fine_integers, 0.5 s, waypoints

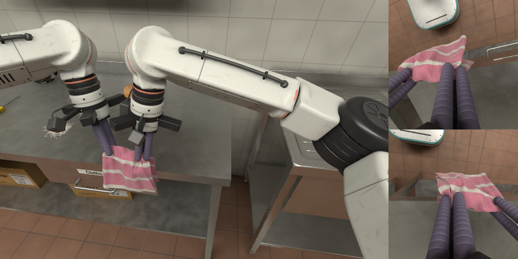R 454 189 1044, -15 19 -97, -79 56 24, 8. L 462 281 1042, -19 -16 -97, 6 98 -17, 8. Camera 138 15 1417, 75 10 -65, 14 -99 0
45426,18930,104352,13953,-27356,-3761,833,46217,28096,104220,-1144,-29476,2490,833

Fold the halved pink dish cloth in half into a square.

45325,18234,99176,15218,-26613,-3684,451,45336,27670,99089,94,-29542,2641,462
